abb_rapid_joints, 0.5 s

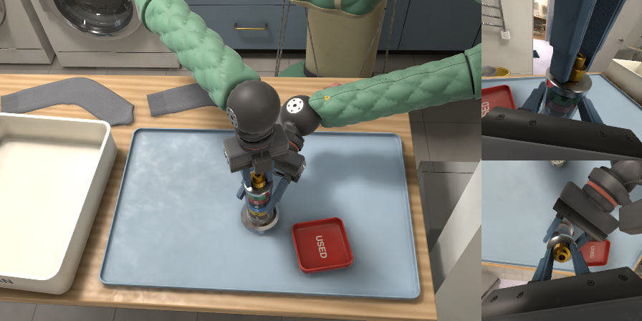R joints 99 7 -89 63 -83 95 -166, 921 129 162, 0 0 -100, -68 74 0, 32. L joints 103 40 -116 109 10 -59 -76, 934 128 97, 96 -8 -26, -9 -100 0, 57. Torso joints 508. Camera 1428 386 1023, -50 -29 -82, -42 90 -6
T_ROB_R: MoveAbsJ [99.2,6.7,-89.1,62.9,-83.2,95.2,-165.9], vmax, fine, tool0;
T_ROB_R: g_MoveTo 32.2;
T_ROB_L: MoveAbsJ [103.3,39.6,-115.7,108.9,9.7,-58.6,-76.0], vmax, fine, tool0;
T_ROB_L: g_MoveTo 57.0;
Set_torso [507.6];

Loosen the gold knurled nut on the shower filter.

T_ROB_R: MoveAbsJ [99.4,6.6,-89.3,62.8,-83.0,95.4,-159.5], vmax, fine, tool0;
T_ROB_R: g_MoveTo 46.5;
T_ROB_L: MoveAbsJ [103.0,39.6,-115.7,108.9,9.5,-58.6,-75.7], vmax, fine, tool0;
T_ROB_L: g_MoveTo 47.2;
